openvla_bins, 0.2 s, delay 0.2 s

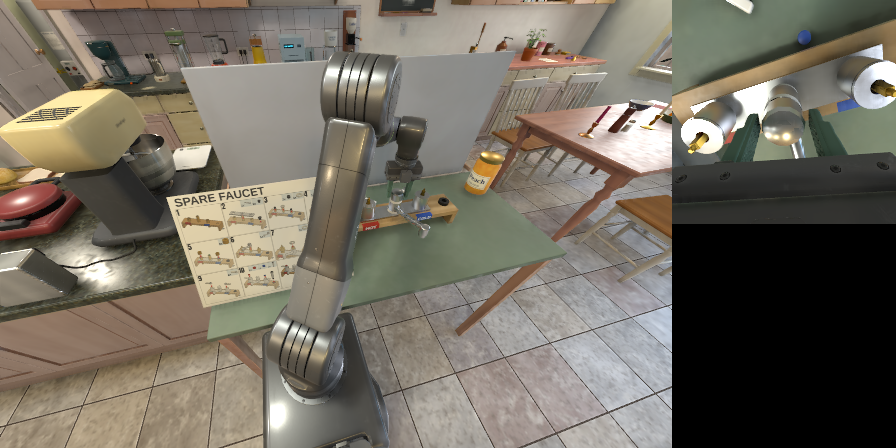R 221 -110 804, 0 69 72, 100 -1 1, 52. Base. Head -14 46. Camera 662, 0 -70 -72

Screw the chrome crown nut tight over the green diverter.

128 128 128 128 71 70 120 128 128 128 128 128
